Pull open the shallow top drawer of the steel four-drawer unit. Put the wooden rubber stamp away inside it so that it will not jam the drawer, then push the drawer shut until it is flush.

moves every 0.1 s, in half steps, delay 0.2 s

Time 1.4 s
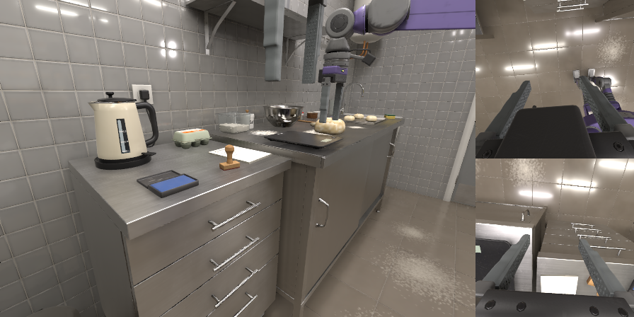C516 R568518414500600500431500428080e657460361 L518494328500600500570500572080e610448286

hold
R494506498500504503500 L497506510503500502500
R488514493499508507495 L494514528506502505497
R476524489499514512500 L488526551513504510500
R465534483499522517497 L481538576521506516500
R458542480500526523500 L477544591522508520500
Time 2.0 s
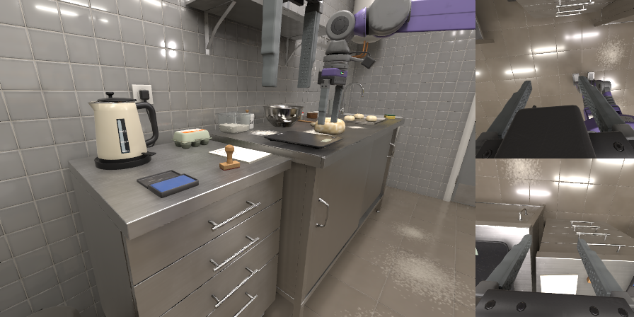C516 R566520413496600500427497431075e657459361 L517496333497600504570499571077e611448286

R454544477500528523496 L475546597524508521495
R455544480500528523500 L477548598527508521500
R455544480499528524497 L477548598527508521500
R455544480499530524500 L477546598527506521500
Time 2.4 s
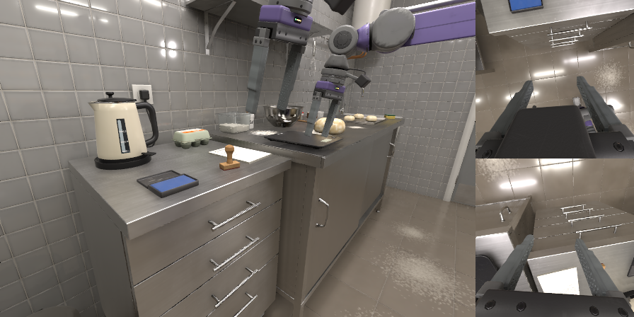C516 R557528409482598502418486445068e659457359 L513505350485597519574498567072e612447288

R455544480499530524496 L477544598527506521496
R455542480499528524500 L475544597525508520500
R455542480500528523497 L475546597524508521497
R456544481500528523500 L477546598526508522500
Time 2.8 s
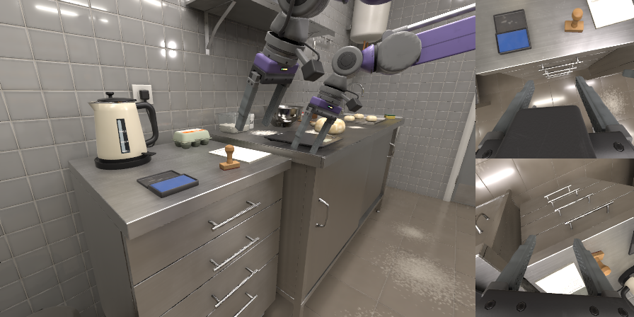C516 R546539404464593508411468467061e660456356 L507516375471586541578497562068e611448291

R456544481500528523497 L477544598527508521500
R456542481500528523500 L478542597525508520500
R456542481499528524496 L479542592525508520497
R458544482499528524500 L484536576521506516500
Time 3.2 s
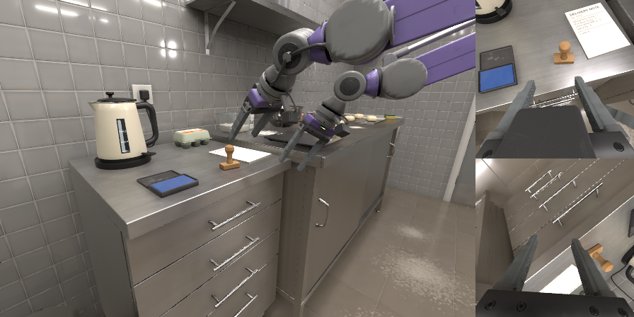C516 R537548401452586516412454484055e657457355 L503525394462573556582498557065e606453297

R458542482500528523497 L487524553514504511500
R458542482500528523500 L494512531509502507500
R458542480500530523496 L497504510
R459542481499530524500
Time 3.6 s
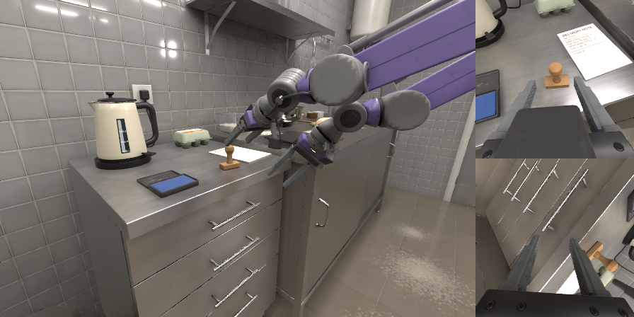C516 R526558396441575529422437505048e650461354 L499533412457558569585499553062e599460305

R461542482499528524497
R461542482500528523500 L500502500
R459542481500530523496
R461542482500530523500 L500500500
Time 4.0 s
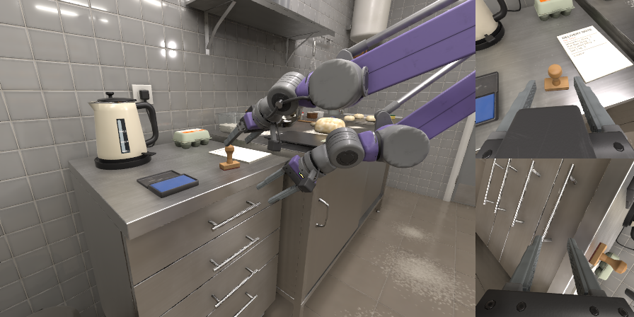C516 R517568392436564543438424521041e640470351 L499533412456557570585500553062e599461306

R464540485500528523500
R470534487498522519500
R477524490497516513500
R488514496499510507500
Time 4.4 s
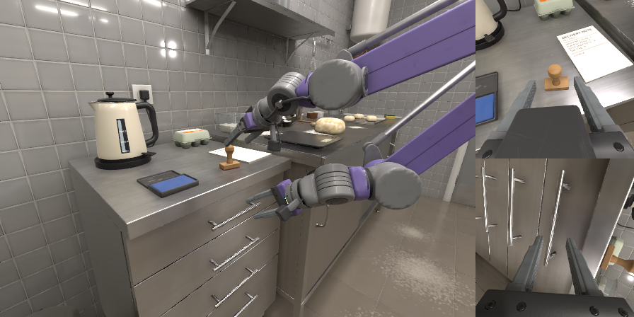C516 R509577389437553557458415532037e629483347 L499533412457557570585500553062e599461306

R496504499
hold
R501500498
hold
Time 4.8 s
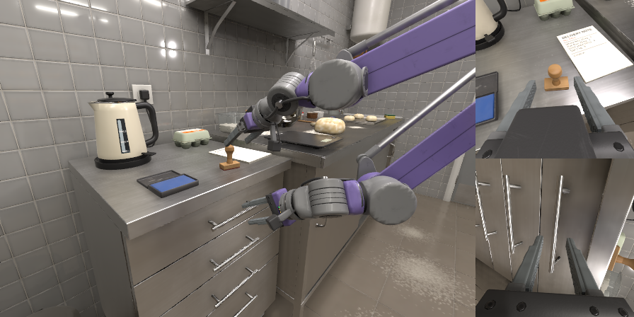C516 R506579388438550560464413535037e626490345 L499533412457557570585500553062e599461306

R500500500 L496504505
L492510514
R495504506 L487518523
R486512515 L484524528
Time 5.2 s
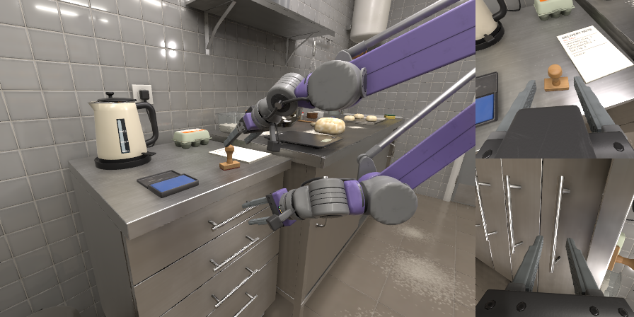C516 R506579387438550560464414535037e626489345 L498534413457557570585500553062e599461306

R476520524 L480526532
R469524529 L480526532
R471522528 L482524529
R477518523 L487518523
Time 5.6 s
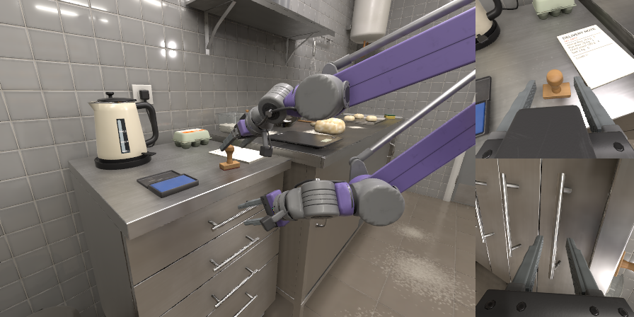C516 R502583391438550560464414535037e624493346 L494539420457557570585500553062e594467311

R485512516 L492510514
hold
L500500500
R501500498499500502463 L500500500500500500460
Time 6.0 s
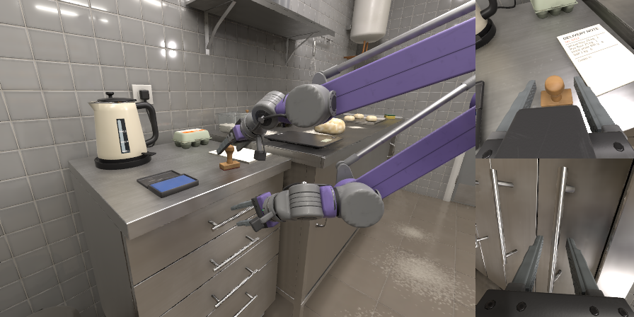C516 R498586396438550560463414535037e622501348 L492543424457557570585500553062e591473314

L500500500500500500460
L500500500500500500460
L500500500500500500460
L500500500500500500461
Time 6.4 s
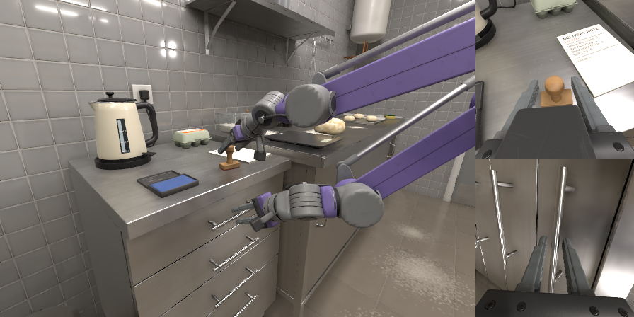C516 R498586396438550560464414535017e622501348 L492543424457557570585500553046e591473314

hold
R501500498 L500498500497500500500
R510500490 L501486496494504501500
R523500477 L500472490489508501500
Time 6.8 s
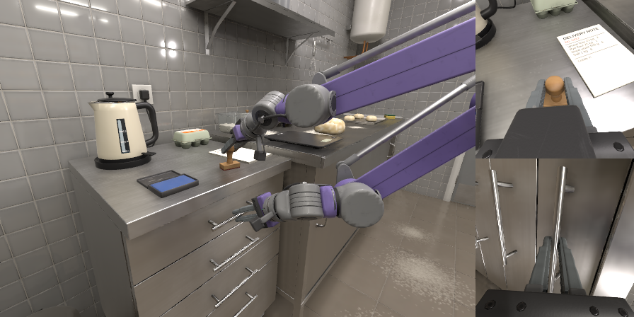C516 R498586396438550560464414535012e622501348 L492543424457557569585500553029e591473314

R544500456 L497456478480512502500
R566500438 L497448465472516504500
R575500426 L496462446469518504500
R572500430 L490484431470520502500
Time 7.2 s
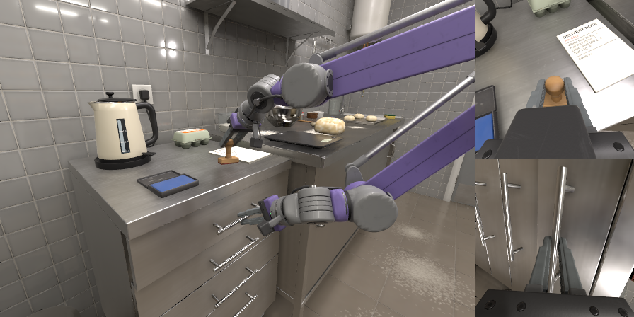C516 R504586390437550560464413535012e623497347 L491536421461565565588507546029e592471313

R571500431 L486498423470520502500
R571500431 L489500420469518504500
R569500434 L490502419469518504500
R561500441 L488502425470518502500
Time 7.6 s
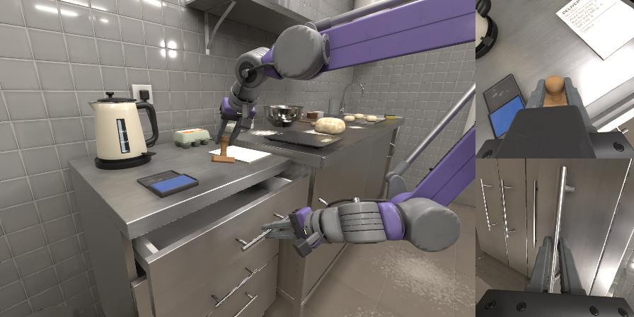C516 R520586375437550560464413535012e626487341 L488533405468578553594518530029e591470309

R543500458 L490502444479514501500
R527500475 L494502465486508502500
R511500489 L498500483492504501500
hold
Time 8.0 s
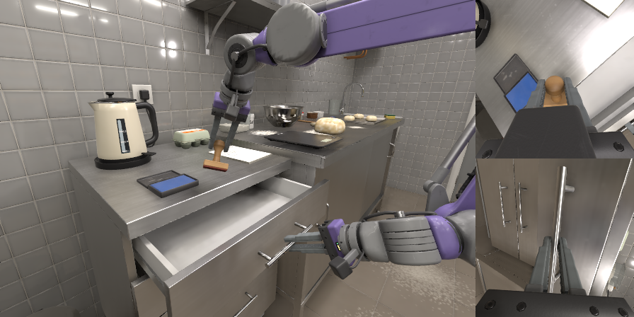C516 R530586364437550560464413535012e629482335 L486533392472586542596524515029e589469306

hold
L501500498
L503500490496502499500
R501500498 L506500476489506501500
L506504459480512502500
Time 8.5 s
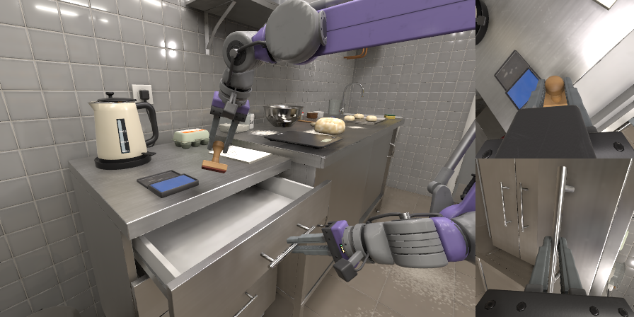C516 R532586363437550560464413535012e629481335 L486533389472588539596525512029e589469306

L509508446475516503500
L510514445472518501500
L509520446470518502500
L507526452469518504500
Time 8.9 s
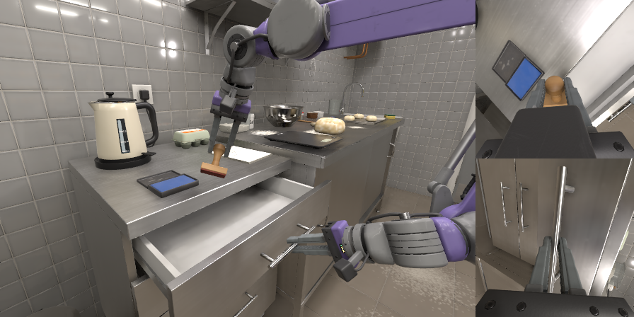C516 R532586363437550560464413535012e629481335 L487534381473592530596528501029e590467305

L508532461470518502500
L506538469470518502500
L504546472469518504500
L503554480468518503500
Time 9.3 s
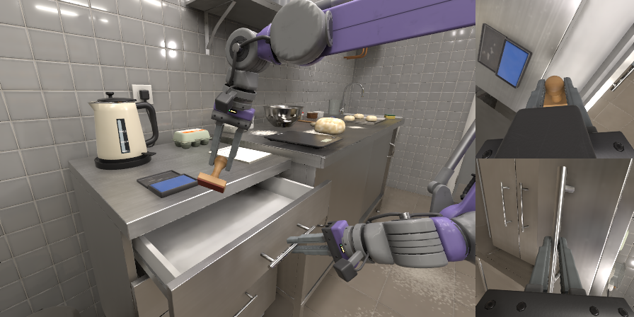C516 R532586363438550560464413535012e629481335 L489540371474596512594528481029e591467305

L503560487469518501500
L502564491470518502500
L501566493470518502500
L501566493470518502500
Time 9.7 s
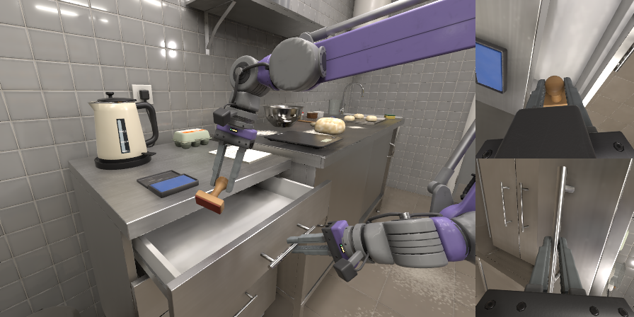C516 R532586363438550560464414535012e629481335 L490552366473596493589523462029e589471309

L501566496469518504500
L499566494469518504500
L499566494470518502500
L499566494473518502500
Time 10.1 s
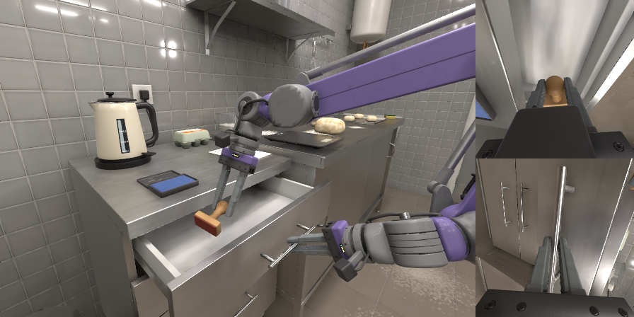C516 R532586363438550560464414535012e629481335 L490565365469592478583515447029e586480316

L501564496475516503500
L501556498483510502500
L500546500492506501500
L501536498
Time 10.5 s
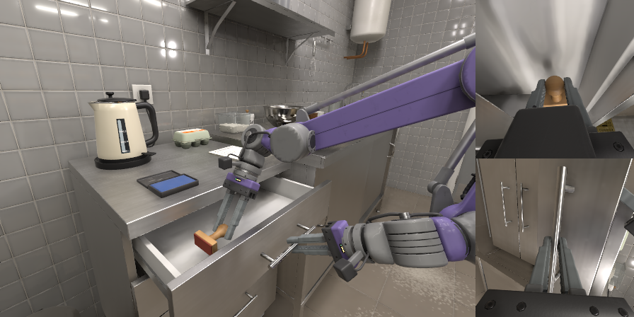C516 R532586363438550560464414535012e629481335 L490582363462584461574502433029e584491322

L501526498498500499515
L500514500
hold
hold
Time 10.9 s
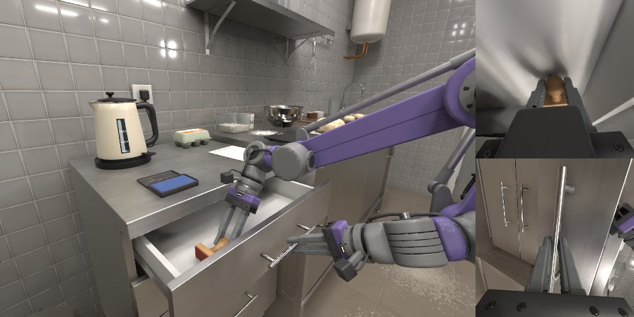C516 R532586363438550560464414535012e629481335 L490590363461582459572500431029e582497324

L502496501
L507484508
L513468513
L515438514
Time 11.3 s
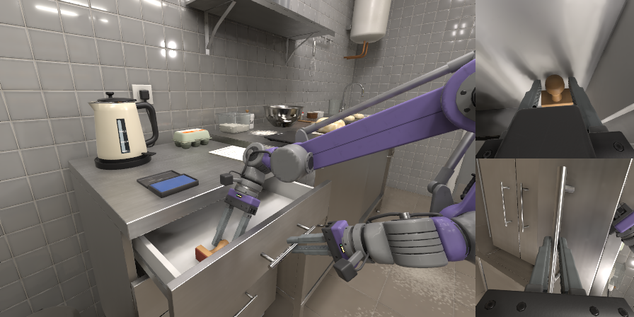C516 R532586363438550560464414535012e629481335 L490590363461582459572499431044e582497324

L511410511
L506400505
L500402500
L498424499
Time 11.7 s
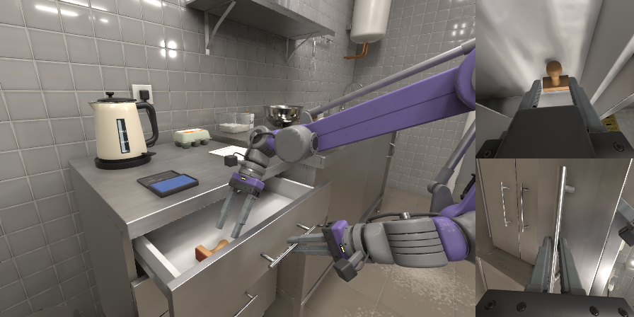C516 R532586363438550560464414535012e629481334 L493577366461582459572499431044e586490323

L500450500
L500476500
hold
hold
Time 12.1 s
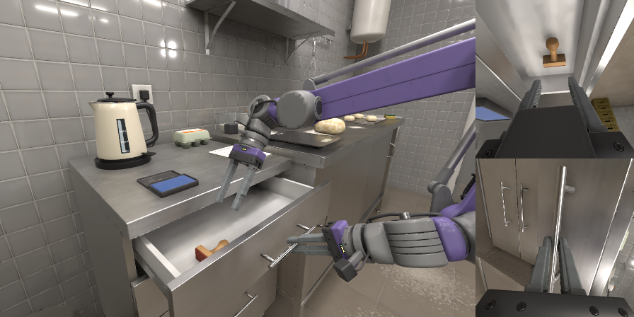C516 R532586363438550560464414535012e629481335 L493560366461582459572499431044e588483321

R490500510 L492492491
R474500523 L484482482
R450500548 L471468469
R431500566 L463460463
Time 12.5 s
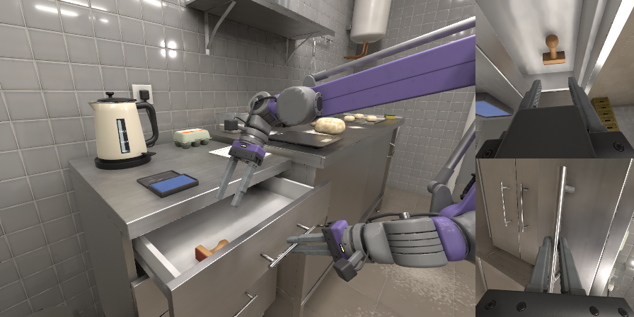C516 R531586363438550560464414535012e629481335 L492558366461582459572499431044e588482320

R421500575 L466466469
R420500577 L479478478
R421500575 L490490490
R425500571502500501500
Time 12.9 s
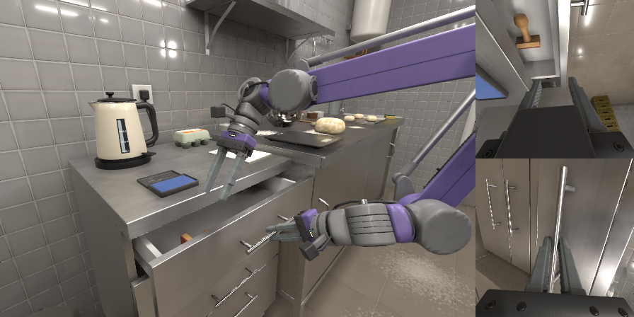C516 R518586376438551560463414535012e627487341 L485551359461582459572500431044e586480317

R436500559 L497500500
R453500544
R468500528
R480500520502500501524
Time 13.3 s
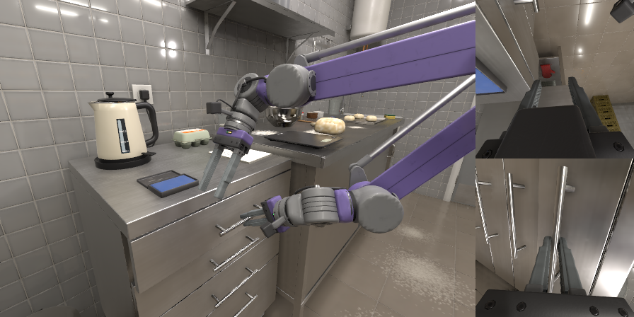C516 R502586392438551560463414535012e623497346 L484549357461582459572500431044e586480316

R492500507
hold
hold
hold
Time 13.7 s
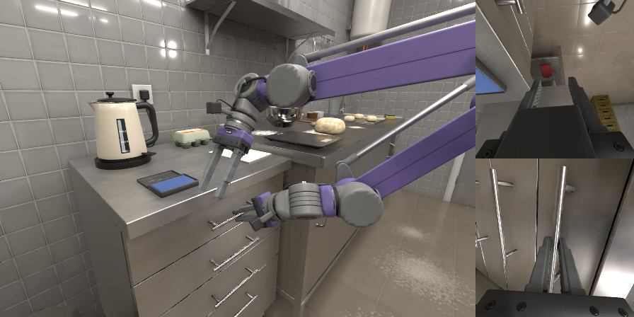C516 R498586396438551560463414535013e622502348 L484549357461582459572500431044e586480316

hold
R502498497
R507496491
R519490482
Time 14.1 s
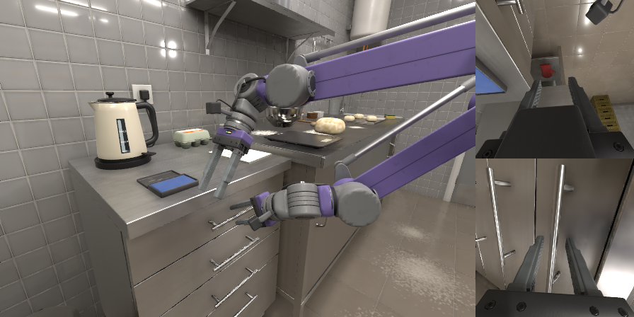C516 R497586397438550560464413535036e622502348 L484549357461582459572500431044e586480316

R536478467
R548468454
R553464448
R552466449
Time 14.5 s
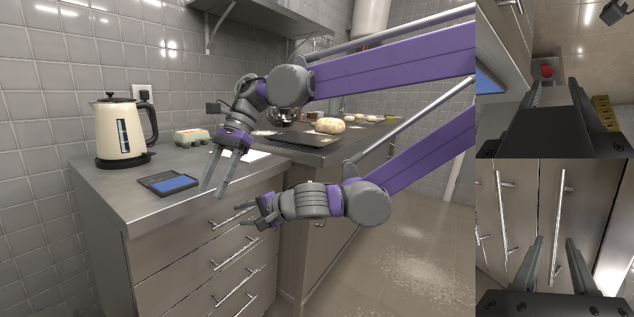C516 R502583392438550560464413534036e623496347 L484549357461582459572499431044e586480316

R539476462
R526486477
R511494489
hold
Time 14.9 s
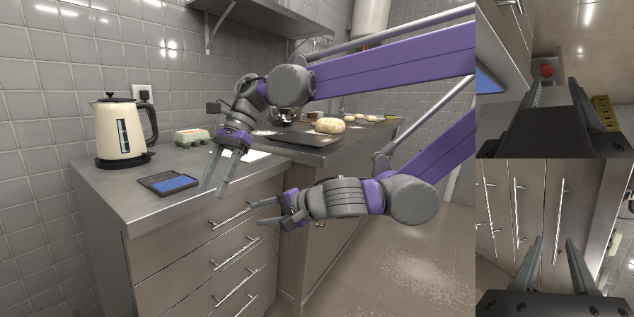C516 R512576382438550560464413534036e629483343 L484549357461582459572499431044e586480316

hold
hold
hold
hold
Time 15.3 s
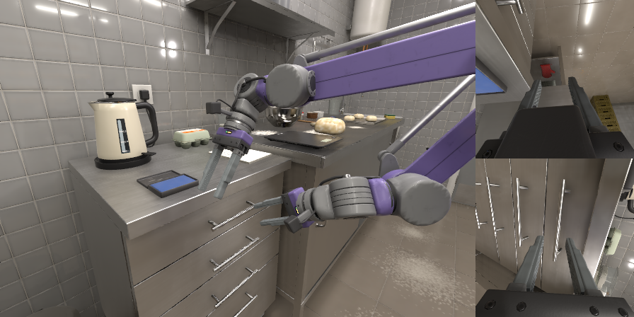C516 R514575380438550560464413535036e629482342 L484549357461582459572499431044e586480316

hold
hold
hold
hold
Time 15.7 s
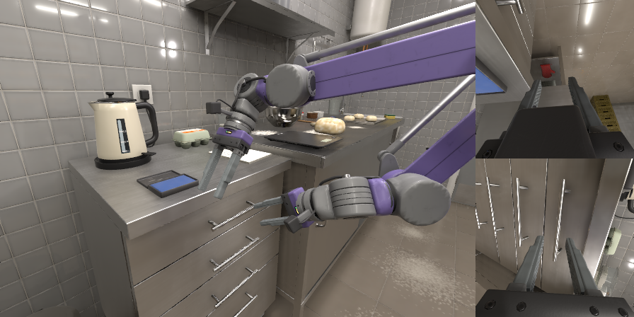C516 R514576380438550560464413535036e629482342 L484549357461582459572499431044e586480316

hold
hold
hold
hold
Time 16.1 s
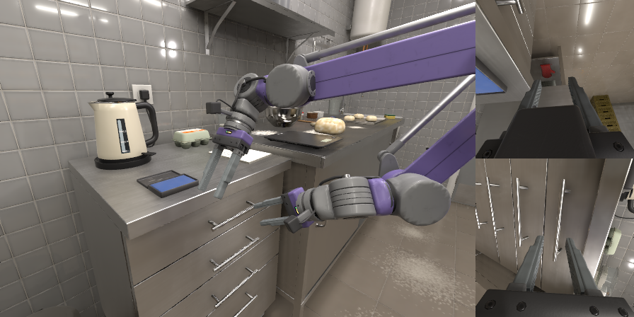C516 R514576380438550560464413535036e629482342 L484549357461582459572499431044e586480316

done
